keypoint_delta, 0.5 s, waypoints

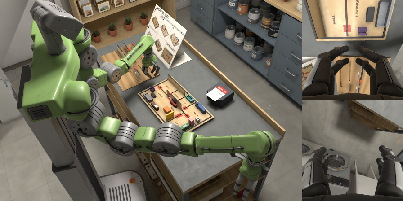R 271 1054 532, 0 100 0, 61 0 79, 126, tips 18 -74 147, 18 74 147, -18 74 147, -18 -74 147. L -120 1246 1398, 1 100 -1, -87 0 -49, 17, tips 18 17 147, 18 -17 146, -18 -16 146, -18 16 146. Base. Camera 1353, -7 73 68, 100 10 0

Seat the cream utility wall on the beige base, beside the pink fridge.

R500500500 L376507664495500501503500504t500500500i500499500m500499500r500499500 B500500500
